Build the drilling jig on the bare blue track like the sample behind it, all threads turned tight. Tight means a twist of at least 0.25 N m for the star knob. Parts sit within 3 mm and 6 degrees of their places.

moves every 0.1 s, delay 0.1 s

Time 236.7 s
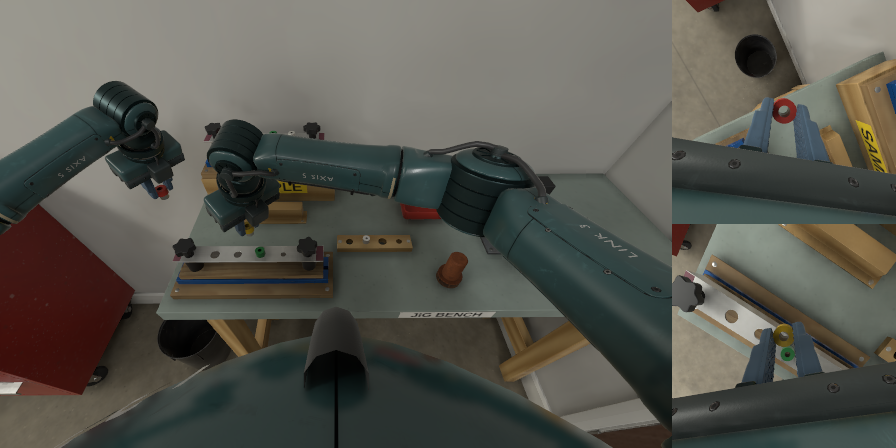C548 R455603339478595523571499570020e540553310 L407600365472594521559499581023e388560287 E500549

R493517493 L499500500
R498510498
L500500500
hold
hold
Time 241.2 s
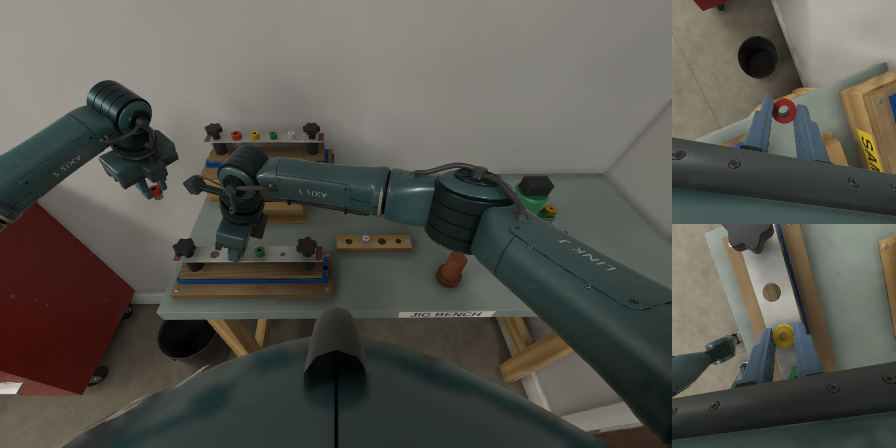C548 R449614334467594503508499600021e539559309 L404600365471594520556500583023e387560287 E500549

R499501501500500500500
R500501500500501499500
hold
hold
R500501500500500500500
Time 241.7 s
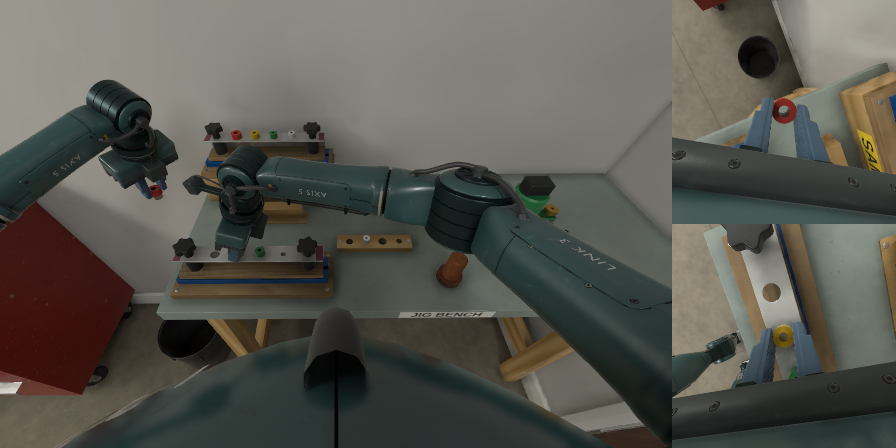C548 R450614334467594503509499600020e539558308 L405600365471594520556500583023e387560287 E500549

hold
hold
R500500500500501499500
R500499500
R500498500
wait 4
R500500500
hold
hold
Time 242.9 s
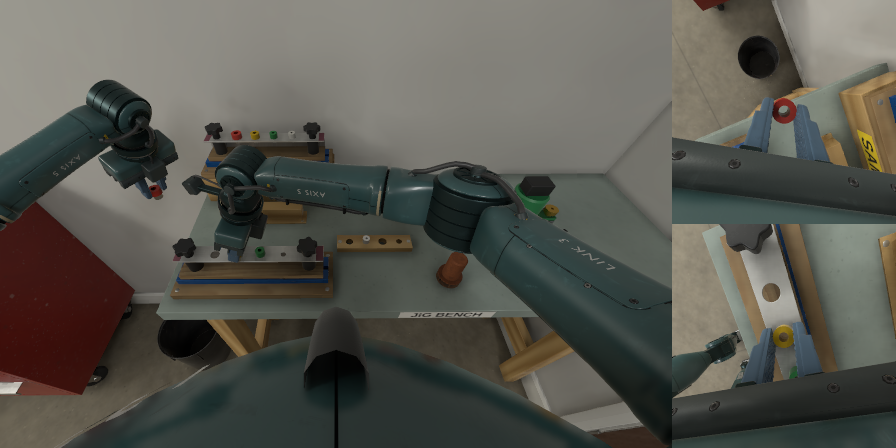C548 R450614334468595504509499600020e539558308 L405600365471594520556500583023e387560287 E500549

hold
R500500500500500500515
hold
hold
hold
R501497500 L501497499
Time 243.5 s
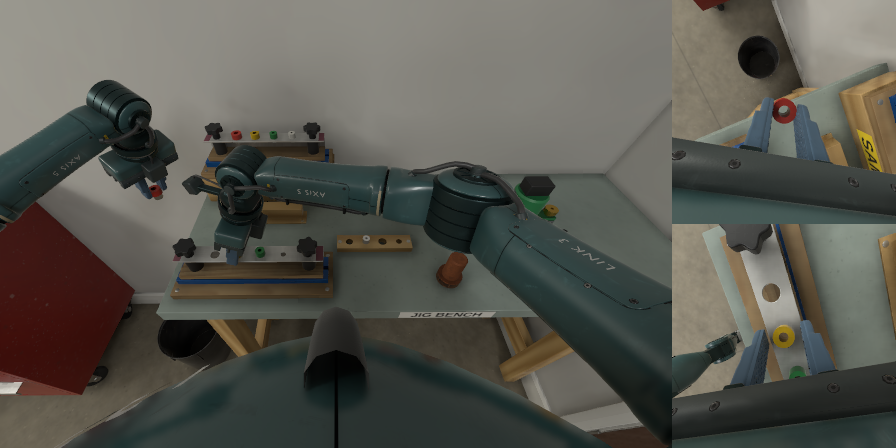C548 R450614334468595504509499600035e539558308 L405600364471594520556500583023e387560287 E500549

R502485500 L505486496500502500500
R506474502500501500500 L512476491500503500500
R520472505500505500500 L522473482500504500500
R534476509500509500503 L531477474500505500500
R543481512500512501500 L537485469500505500500e494490497
